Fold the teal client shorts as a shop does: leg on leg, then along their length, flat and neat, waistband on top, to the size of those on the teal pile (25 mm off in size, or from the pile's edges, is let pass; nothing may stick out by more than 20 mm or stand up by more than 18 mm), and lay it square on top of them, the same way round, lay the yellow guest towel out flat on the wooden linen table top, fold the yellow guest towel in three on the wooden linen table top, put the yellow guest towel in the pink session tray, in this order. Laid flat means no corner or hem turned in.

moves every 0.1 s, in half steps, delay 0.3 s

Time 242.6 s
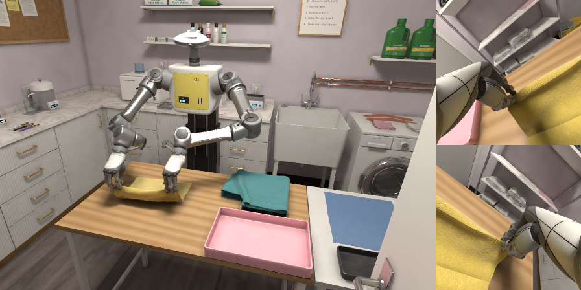C523 R395656506499599490480490403000t516535634i525550634m503553635r489551631e364624615 L454652496497599490522511597000t517459634i527444636m502447634r489451631e543601561

R510488543t505541480 L514488543t505461479e520496504
R508492544t505541480 L514490545t505461479e517500505
R508496544t505541480 L512496545t505461479e517504507
R508500542t505541480 L512502545t505461479e515506509
R509506540t505541480 L512506545t505461479
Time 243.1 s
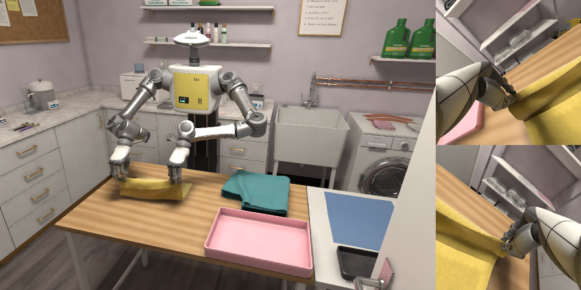C523 R397652516498599489480489403000t516535634i525550634m503553635r489551631e359627620 L457648506497599489522511597000t517459634i527444636m502447634r489451631e550600562

R509508538t505541480 L512508545t505461479
R507512538t505541480 L510512545t505461479
R508514536t505541480 L510516543t505461479
R508518536502500500500t505541480 L509520540502500498500t505461479
R508522534t505541480 L509524538t505461479
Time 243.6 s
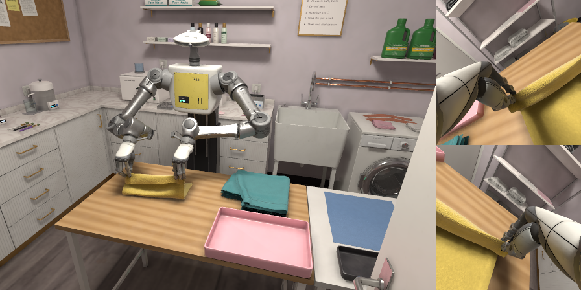C523 R400654528499599489480489403000t516535634i525550634m503553635r489551631e356631628 L461650519497599490522511597000t517459634i527444636m502447634r489451631e556603566

R506524532502500500500t505541480 L508526536502500498500t505461479e506514509
R505524527502500500500t505541480 L508528532t505461479e507512507
R503524525504500499500t505541480 L507526526502500500500t505461479
R503522519t505541480 L506524521502500500500t505461479
R503518515t505541480 L505522517502500498500t505461479
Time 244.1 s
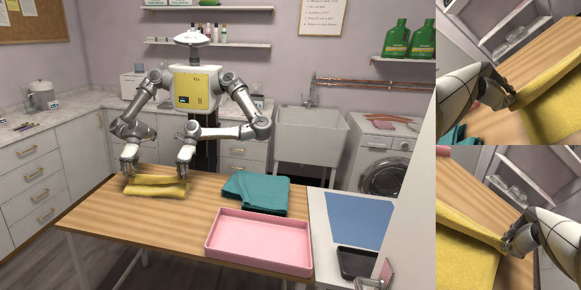C523 R401660536498600491480490402000t516535634i525550634m503553635r489551631e356636635 L463657528498600491522509597000t517459634i527444636m502447634r489451631e558607569

R502516513t505541480 L503520515502500498500t505461479
R500514510t505541480 L502516511t505461479
R501512508502500500500t505541480 L502512509t505461479
R501506506t505541480 L503506507t505461479
Rt505541480 L501502504t505461479
